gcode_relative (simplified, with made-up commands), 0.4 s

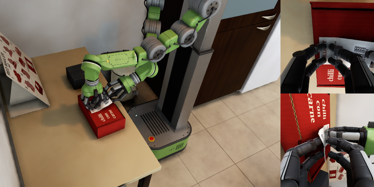R 560 210 113, 91 3 -41, 41 1 91, 10, tips 18 -17 145, 18 9 143, -18 9 143, -18 -14 145. L 639 215 92, 1 -1 -100, -100 -4 -1, 4, tips 18 10 147, 18 -10 147, -18 -9 146, -18 10 146. Base. Camera 943 1053 1062, -40 -59 -70, -87 47 11

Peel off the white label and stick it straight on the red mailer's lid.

T1 G91 G1 X0.0 Y0.2 Z4.6 A0.0 B0.0 C0.0 S14.3
T1 M100 (thumb) 0.0 -0.9 0.5
T1 M100 (index) 0.0 2.4 1.0
T1 M100 (middle) 0.0 2.4 1.0
T1 M100 (ring) 0.0 -1.7 0.7
T2 G91 G1 X0.0 Y0.0 Z0.0 A0.0 B0.0 C0.0 S5.6
T2 M100 (middle) 0.0 -1.0 0.4
